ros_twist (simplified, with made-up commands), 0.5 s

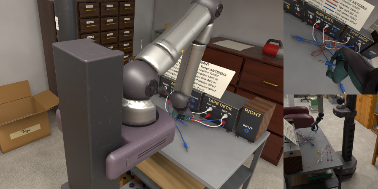R 450 121 75, -3 26 -96, 100 9 -1, 2, tips 19 33 107, 19 56 109, 7 45 63, -10 43 56, -22 42 51. Base. Camera -344 -416 697, 63 62 -46, 72 -69 6

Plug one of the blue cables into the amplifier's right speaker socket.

twist: {linear: {x: 0.099, y: 0.047, z: -0.014}, angular: {x: 0.01, y: -0.01, z: -1.16}}
gripper: {position: 0.000}
thumb: {thumb_x: 0.001, thumb_y: 0.005, thumb_z: -0.005}
index: {index_x: 0.001, index_y: -0.002, index_z: -0.003}
middle: {middle_x: 0.000, middle_y: 0.000, middle_z: 0.000}
ring: {ring_x: 0.000, ring_y: 0.000, ring_z: 0.000}
little: {little_x: 0.000, little_y: 0.000, little_z: 0.000}
cmd_vel: {linear: {x: 0.000, y: 0.000}, angular: {z: 0.000}}
